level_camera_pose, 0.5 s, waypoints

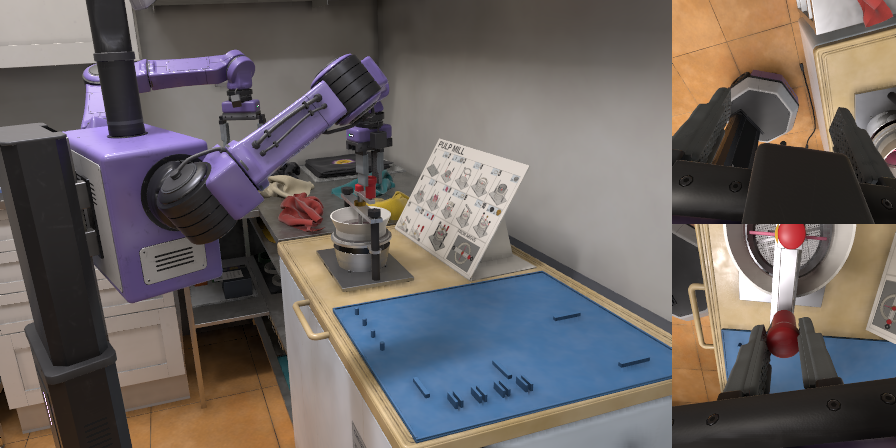R 65 314 1244, 0 100 1, 85 0 53, 28. L -267 276 1535, 0 100 0, 99 0 -14, 94. Base. Camera 567, -1 32 95, 100 5 0
R516579561500600501585500553028 L433569634500600500599500486094 B500500500

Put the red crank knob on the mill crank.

R516579561500600501585500553042 L433569634500600500599500485094 B500500499
